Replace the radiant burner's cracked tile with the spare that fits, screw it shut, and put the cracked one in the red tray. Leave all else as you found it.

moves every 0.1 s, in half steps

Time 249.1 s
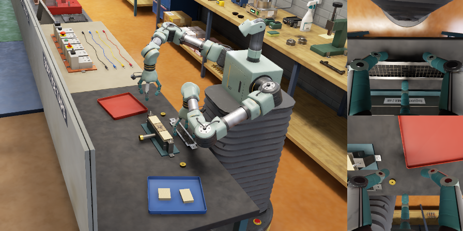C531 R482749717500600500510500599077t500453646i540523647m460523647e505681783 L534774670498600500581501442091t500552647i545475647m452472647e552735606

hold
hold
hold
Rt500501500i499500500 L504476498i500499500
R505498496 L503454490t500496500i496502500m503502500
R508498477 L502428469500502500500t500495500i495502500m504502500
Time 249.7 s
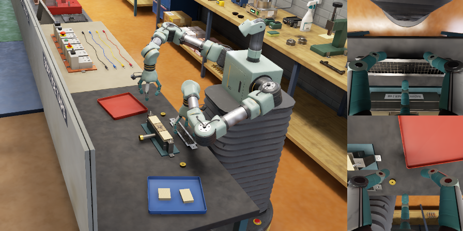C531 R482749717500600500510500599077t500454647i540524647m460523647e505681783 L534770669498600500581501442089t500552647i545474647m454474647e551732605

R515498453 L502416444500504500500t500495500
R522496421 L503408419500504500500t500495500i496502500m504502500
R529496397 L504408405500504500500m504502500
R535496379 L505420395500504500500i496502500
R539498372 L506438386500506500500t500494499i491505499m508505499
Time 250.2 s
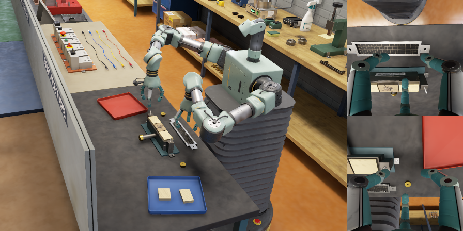C531 R487749698500600500510500599076t500454647i540524647m460523647e501680769 L534752651498600500579501439077t500546647i540477647m459476647e556718591

R538496370 L503462377500506500500t500499500i499500500m501501500
R539496368 L503482370498506499500t500501500
R539496368 L504494369498504499500
R538498370 L505498367498504499500i502499500m499499500
R534504381 L504500369500506500500
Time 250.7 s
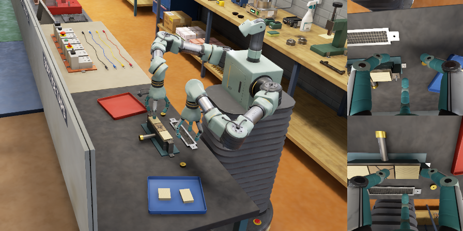C531 R495748669500600501510499599076t500454647i540524647m460523647e499681741 L534748622499600500577501436075t500546646i539477647m460477647e575711573

R530508395 L504506369
R523514423 L503514370500506500500
R515514449 L504522373498504499500
R508512477 L503528375498506499500
R504504493 L503530375
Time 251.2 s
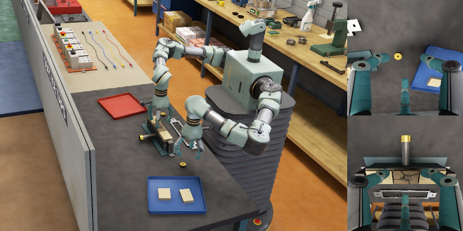C531 R499752654500600501510499599076t500454647i540524647m460523647e501683724 L535753593500600500574501433076t500546646i539477646m460477647e594709562

L503532375500506500500
L503532375
L503532375497506501500
L503530375497504501500
R501498503 L504528385497504501500
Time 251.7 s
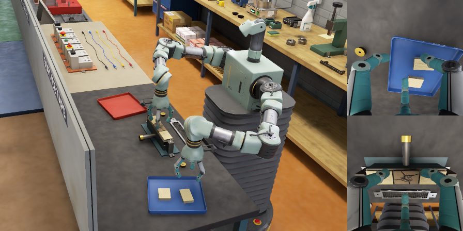C531 R499752654500600500510500599076t500454647i540524647m460523647e501683724 L535761565500600501571500430076t500546646i539477646m460477647e605710559

L503526398498504499500
L502518425
L500512447
L502504473499502502500
hold
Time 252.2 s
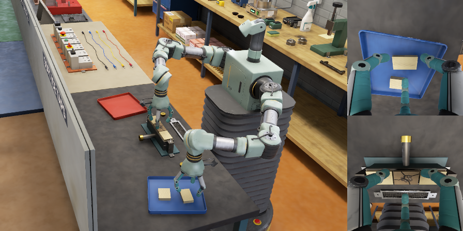C531 R499752654500600500510500599076t500454647i540524647m460523647e501683724 L535765551500600500570500428076t500546646i539477646m460477647e605710559

hold
hold
L501496503
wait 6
R501498505 L499496506
R500498507
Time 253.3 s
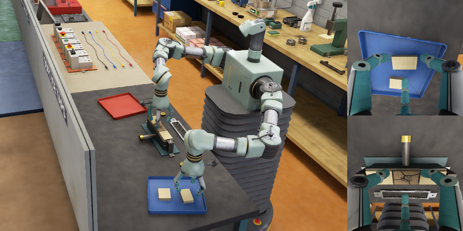C531 R499752654500600500510500599076t500454647i540524647m460523647e501683724 L535765551500600500570500428076t500546646i539477646m460477647e606710559

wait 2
L502496504
hold
L502498504
R501508503 L501508503
R498522503 L501522503
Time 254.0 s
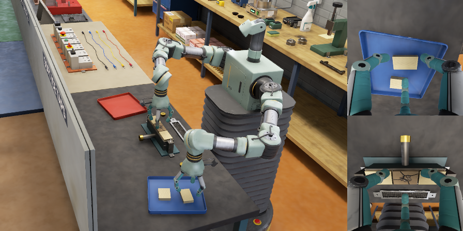C531 R499752655500600500510500599076t500454647i540524647m460523647e501683725 L535765551500600500570500428076t500546646i539477646m460477647e605710559

R498534503 L501532503
R498536503 L501536503
R501530503 L501530503
R502522504 L501522503
R502512504 L501510503
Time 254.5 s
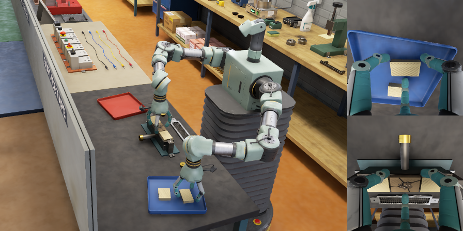C531 R498759655500600500510500599076t500454647i540524647m460523647e500688725 L535772551500600500570500428076t500546646i539477646m460477647e605714560

hold
hold
Rt500503500i497498500m503498500 Lt500497500i497502500m503502500
Rt500512500i490494500m510494500 Lt500488500i490506500m510506500
Rt500512500i490494500m510494500 Li490506500m510506500
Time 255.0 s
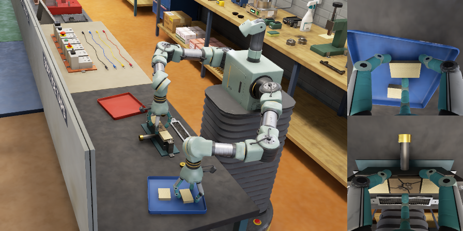C531 R498760655500600500510500599064t500460647i535521647m465520647e500689725 L535773551500600500570500428064t500539647i535480647m465480647e605714560

Rt500502500i497498500m503498500 Lt500497499i496502499m504502499
Rt500504499i493496498m507496498 Lt500495499i493504498m508505498
Rt500506498i491496497m510494497 Lt500492498i489506497m512507496
R501496503t500508498i490495497m511494497
R501486503t500508498i488495497m512493497 L502486504t500492498i489504497m514507496
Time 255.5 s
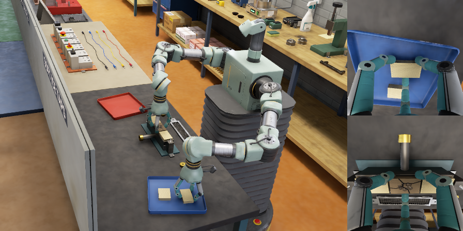C531 R498760655500600500510500599055t500465646i530515646m467519646e500689725 L535773551500600500570500428052t500533646i529486645m467482646e605714560

R502474504t500508498 L502472504i490501498m515508496
R502460504 L502458504i491499499m513508497
R502454504m513492497 L501454503i491498499
R502464501t500504499 L501464503m513508496
R502480501i493500498
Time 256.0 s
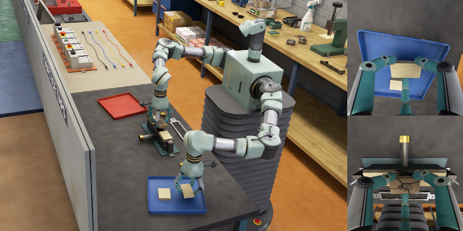C531 R498753655500600500510500599050t500468645i527512645m467519647e501684725 L535766552500600500570500428052t500532645i528485646m467482647e605711559

Rm513493496
hold
Ri492501498 Li491498498
R500494504 L501494505
R494484515 L498490520
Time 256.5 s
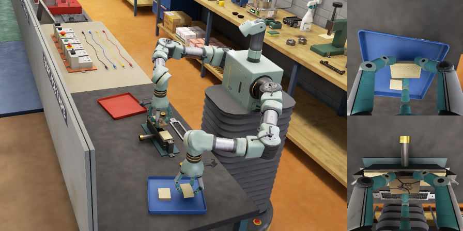C531 R498752655500600500510500599050t500468645i527512645m467519647e501684725 L535766552500600500570500428052t500532645i527485646m466482647e605711559

R483472530 L492482539500498500500
R465468554 L483474566i493504497
R450474575i492502498 L474466589500496500500
R436484595 L469460607500494500500
R430492603 L467456615500494500500
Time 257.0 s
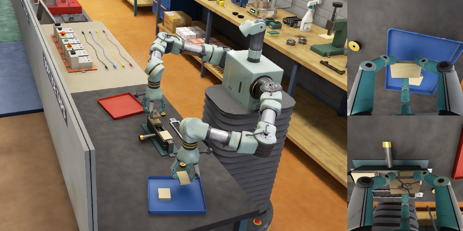C531 R488747668500600500510500599050t500468645i527513645m467519647e499680736 L530760568500600500572500430051t500532645i527487645m467482647e601710560

R426496605 L467456617500494500500i492501498
R426496605 L469458618500494500500
R425496607 L469456618500494500500
R427498608 L467456617500494500500
R427504608 L466460619502494501500t500495499i492499499
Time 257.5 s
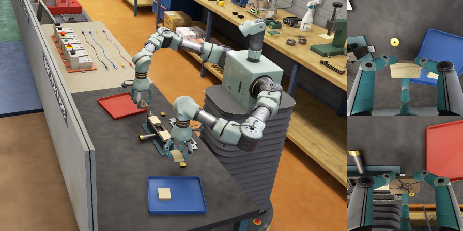C531 R472747691500600500510500599050t500468645i526513645m467519647e499680755 L522751593500600500575500434051t500532645i527487645m467482647e587707565

R428514606t500503499i492502498m514493496 L465468621502494501500
R428528602 L466478623502494501500e419490548
R430540598 L466486623e418494554
R431548596 L466494623500496500500
R434550596 L466498623500494500500
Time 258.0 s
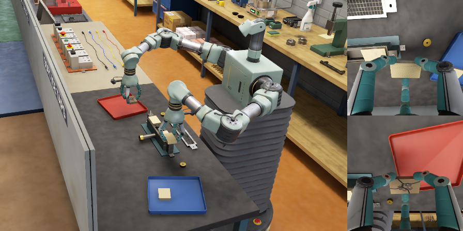C531 R455755713500600500510500599050t500469645i526513645m467519647e499685767 L514747620499600500577500437051t500532646i527486646m467482647e570705576

R440548588 L464498623
R446542578 L467498622502494501500i491500497m513509496
R462532559 L467498622502494501500
R473522542 L468502620502494501500
R488510521t500502500i491503498m514494496 L471514608502494501500
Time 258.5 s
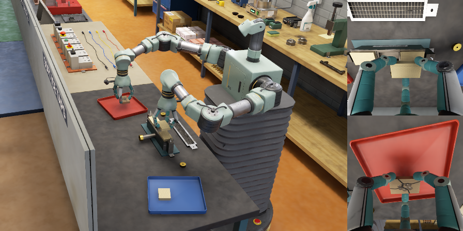C531 R446763727500600500510500599050t500469645i526513645m467519647e500691772 L507748644499600500580501440051t500532646i527486645m466482647e553707593

R495502509 L477528588i492499498
L484536560501496503500
Rm515494496 L492534534i493503498m515507496
L498522515
hold
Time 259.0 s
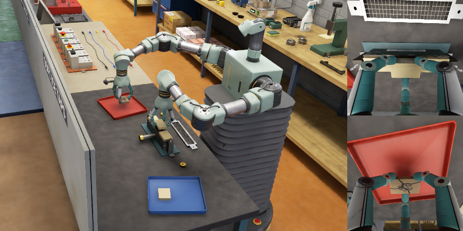C531 R445764728500600500510500599050t500469646i526514645m467520647e499692772 L503755658499600500582501442051t500532646i527487645m467482647e547712604

hold
Li492500498m513508496
hold
Rt500501500
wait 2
Ri492502499
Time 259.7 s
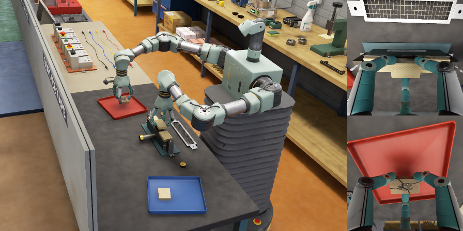C531 R445764728500600500510500599050t500468646i526514645m467520647e499692772 L503755658498600500581502442051t500532646i527487645m467482647e547712604

hold
hold
Ri492502498m515494496
Li491499498m513509496
R505496496 L502498497
R506496494 L503498495
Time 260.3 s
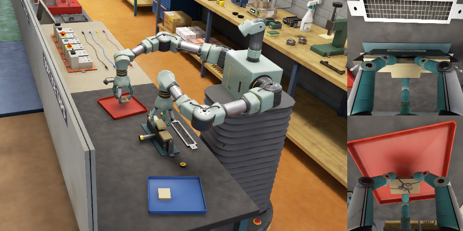C531 R445764728500600500510500599050t500469646i526514645m467520647e499692772 L503755658498600500581502442051t500532646i527486645m466482647e547712604

hold
hold
hold
R502510501 L502502501498500503500
R502526501 L501508503496500507500
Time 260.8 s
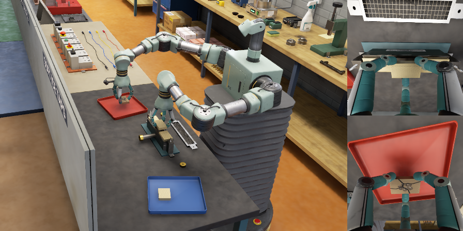C531 R445764728500600500510500599050t500469646i526514645m467520647e499692772 L503755657498600500581502442051t500532646i526486645m466482647e547712604

R503538502 L501512503497500510500
R503538499 L502514501499500509500
R503528499 L503512499
R503520499i494500499m512496497 L504512498
Rt500501500i498500500m504499499 L504508498
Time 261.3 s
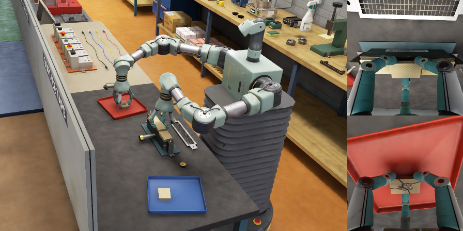C531 R445772728500600500510500599050t500469646i527514645m467520647e499696771 L503758658493600499581505442051t500532646i526486645m466482647e548715603

R504502500t500499500i501501500m499500500 L504508498
Rt500497500i501502500m498501500 L503504499
R504498500t500496500i503503500m497501500 L505502499
Rt500495500i504503500m497502500 L508502498
Rt500491501i509506501m493503500 L509502496
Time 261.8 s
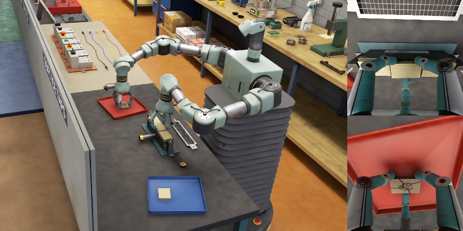C531 R445773728500600500510500599058t500465646i530516646m464522647e499697771 L503759658493600499581505442051t500532645i526486645m466482647e548716603

Ri508506501m496501500 L511502497499500497500i494503498m515507496
Rt500494501m499499500 L509502496499500495500
Rt500497500 L505502499499500490500
Rm502499500 L503502499499500490500
Ri501501500 L500502500501500491500i495499499m514510496
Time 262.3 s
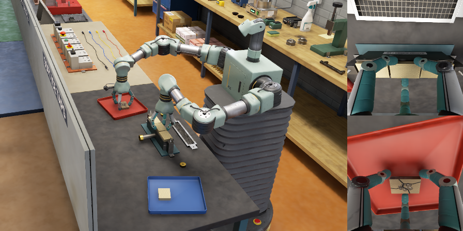C531 R445773728500600500510500599072t500456647i537521647m461522647e499697771 L504760657497600498581501442049t500530645i525488644m467480647e547715604

L499502502t500498499i496499499m510507497
Lt500499500i499500500m504502500
Lt500501500i501499500m499499500
Lt500502500i502498500m498498500
Lt500503500i503497500m498498500
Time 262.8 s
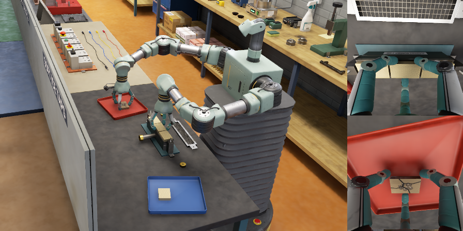C531 R445773728500600500510500599072t500456647i538522647m462522647e499697771 L503760657500600498581499442052t500531645i526488644m464479647e547715605

Lt500504501i504497501m497498500
Lt500512501i512491502m495497500
Lt500514502i514489503m496498500
Lt500513502i515488503m499500500
Lt500503501i513490503m502501500
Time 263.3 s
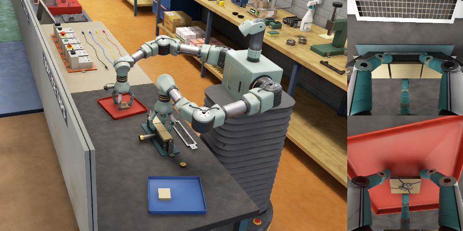C531 R445773728500600500510500599072t500456647i538522647m462522647e499697771 L503760657500600499581499442074t500545647i538479646m460477647e547715604

Lt500499500i502498500
Li497502500
hold
Li497502500
hold
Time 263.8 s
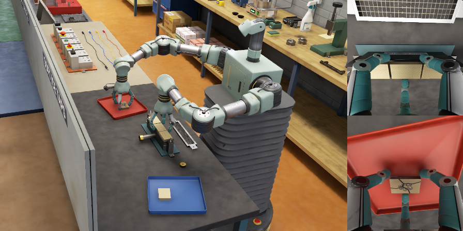C531 R445773728500600500510500599072t500456647i538522647m462522647e499697771 L503760658499600498581500442073t500544647i539478647m462478647e547715604

hold
R503478499 L503478499499504502500
R505458499500498500500t500504500i496498500m504498500 L505462499500508500500t500504500i503498500m496498500
R524446495500490500500t500512500i490494500m510494500 L511454502500520500500t500510500i509495500m491495500
R545452494500478500500t500512500i490494500m510494500 L514464503500530500500
R568468490500466500500t500502499i497498499m503498499 L518474505500540500500
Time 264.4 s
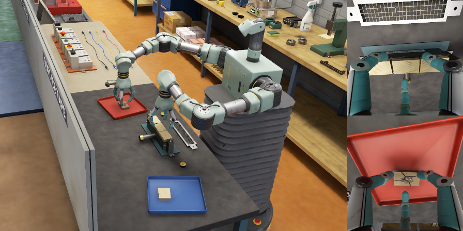C531 R448766727500600500505500600055t500465647i531518647m469518647e500692774 L504754658499600498575500434087t500552647i545474647m456474647e546710604

R577480491500460500500t500505499i492496498m508495498 L518484505498544499500
R583488488500458500500t500501500i499499500m501499500 L519490506499546497500
R583490488500458500500t500506499i495497499m506497499 L519492506500548500500
R583490488500456500500t500507498i493496498m507496498 L519494506501546498500
R583490488500456500500t500501500i499500500m501499500 L521494507500546500500e501498498
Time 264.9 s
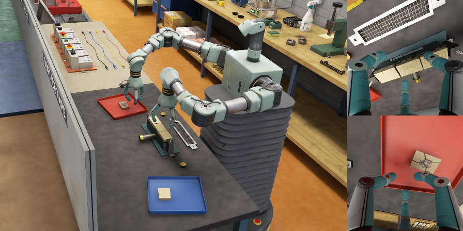C531 R464763725499600500474500597041t500471645i525514645m475514645e503688783 L508752659499600498548499412092t500554647i547473647m454473647e547706603

R585490489501456498500t500502500i496498500m504498500 L521496507500546500500
R583490488501458498500t500496502i504502502m496502502 L521496507500546500500
R583492488501458498500 L520498505501546498500
R583492488498456499500 L520496505501546498500
R582492489498456499500t500499500 L521496507501546498500
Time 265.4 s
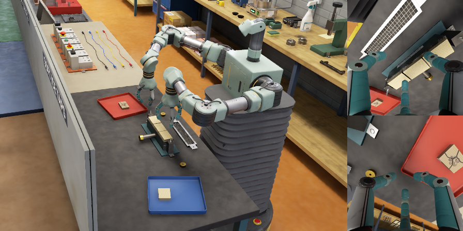C531 R481762723500600500447500585044t500469647i526515646m474515646e506686787 L511752661500600499519499402092t500554647i547473647m454473647e547705602

R582492489500458500500 L521496507500546500500
R575492490500462500500 L521498507498546499500
R566492489501466498500 L522498506500548500500
R549492491501474498500 L521498507500546500500
R535494495500482500500 L521498507500546500500
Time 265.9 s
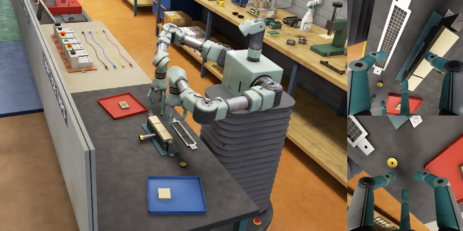C531 R497761721500600500423500564045t500469646i526515646m474515647e507684788 L516752663499600499479499402092t500554647i547473647m454473647e547703601

R520496498 L519498506500546500500
R510498499500496500500 L519500506501546498500
L519500506501546498500
L519502506501546498500
L518502505500546500500
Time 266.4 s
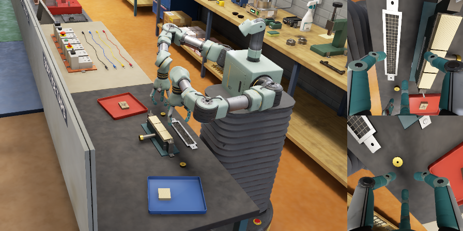C531 R500761720500600500420500560045t500469646i526515646m474515647e507684788 L520752665500600499447499415092t500554647i547473647m454473647e548700601

R503496499 L518504505500546500500
L516504504500546500500
L516506504500546500500
L516506504500546500500
L514506503500546500500
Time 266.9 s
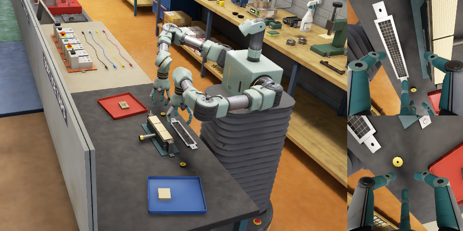C531 R500760720500600500420500560045t500469646i526515646m474515647e507684788 L523754666500600499421499439092t500554647i547473647m454473647e548699601

L514508503500546500500
L512510502501546498500
L512510502501546498500
L510512503500548500500
L511512502500548500500
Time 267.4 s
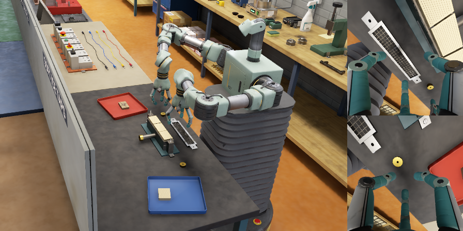C531 R500760720500600500420500560045t500469646i526515646m474515647e507684788 L525756667500600499406500467092t500554647i547473647m454473647e548698601

L510514503500546500500
L511514502500546500500
L508516502500546500500
L508516502500546500500e499508502
L506516501501546498500
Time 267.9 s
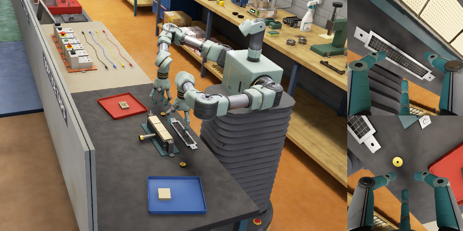C531 R500760720500600500420500560045t500469646i526515646m474515647e507684788 L526760667500600499400500506092t500554647i547473647m454473647e548697601

L507518500501546498500
L507516500502546501500
L507518500502546501500
L508518502500546500500
L506516501500542500500
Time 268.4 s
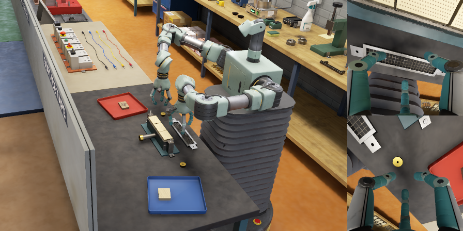C531 R500760720500600500420500561045t500469646i526515646m474515647e507684788 L527765668500600500408500540092t500554647i547473647m454473647e548698601

L506512501500538500500
R503498499 L504508500502528501500
L505506499500520500500
hold
hold
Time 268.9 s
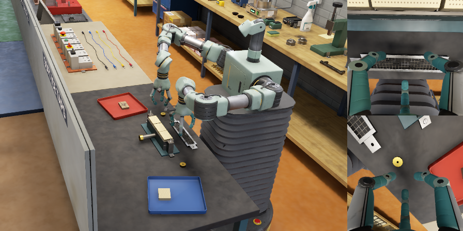C531 R500760720500600500420500561045t500469646i526515646m474515647e507684788 L528767668500600499419501558092t500554647i547473647m454473647e547698602

hold
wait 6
L501516498502504501500
L502534497502506501500
L502542497
L504536498
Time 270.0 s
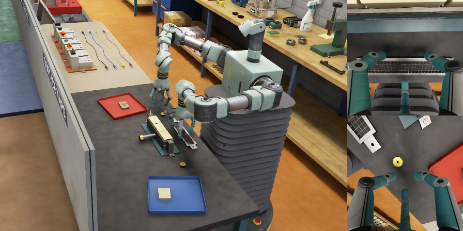C531 R500761720500600500420500560045t500469646i526515646m474515647e507684788 L528772668500600500420500560092t500554647i547473647m454473647e548701601

L503520499
hold
L503500499
Lt500492500i493504500m506504500
Lt500488500i490506500m510506500
